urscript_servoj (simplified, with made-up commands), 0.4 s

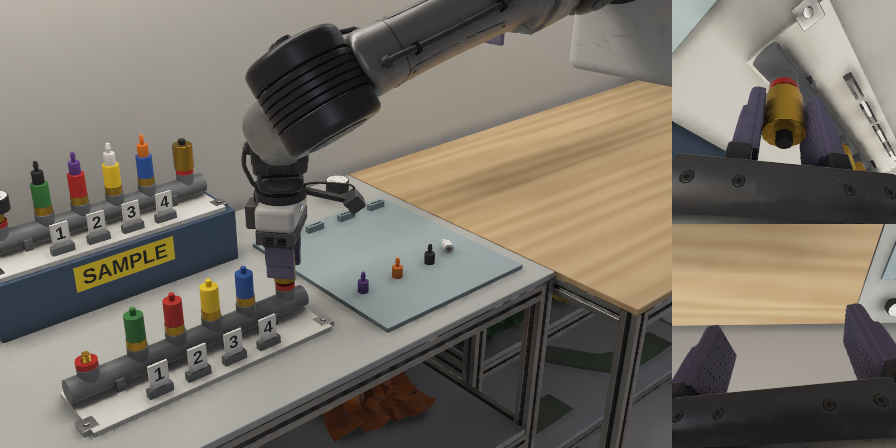R joints 72 52 -78 132 80 -96 78, 380 -202 1057, 0 0 -100, 0 100 0, 94. L joints 40 76 -77 113 63 -63 75, 349 419 851, 0 0 -100, -54 84 0, 31. Torso joints 417. Base. Camera -408 1152 1428, 60 -67 -44, -75 -66 -1
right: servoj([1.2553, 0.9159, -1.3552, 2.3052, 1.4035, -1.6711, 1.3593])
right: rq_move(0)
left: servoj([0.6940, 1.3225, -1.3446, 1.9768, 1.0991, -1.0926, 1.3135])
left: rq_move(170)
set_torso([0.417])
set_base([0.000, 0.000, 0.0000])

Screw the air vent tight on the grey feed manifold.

left: servoj([0.7240, 1.3238, -1.3797, 1.9768, 1.1005, -1.0851, 0.4284])
left: rq_move(252)
